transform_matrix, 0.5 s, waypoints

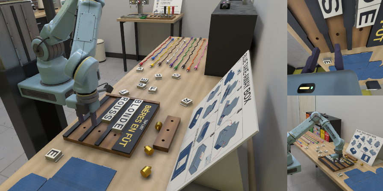R 487 -291 62, 0 0 -100, 100 0 0, 42. Base. Camera 868 -736 473, -34 80 -49, 93 38 -4
matrix: -0.002 1.000 0.003 0.487 1.000 0.002 -0.004 -0.291 -0.004 0.003 -1.000 0.062; gripper: 0.042
base: 0.000 0.000 0.000

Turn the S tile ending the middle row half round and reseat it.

matrix: -0.010 1.000 0.001 0.515 1.000 0.010 0.004 -0.214 0.004 0.001 -1.000 0.058
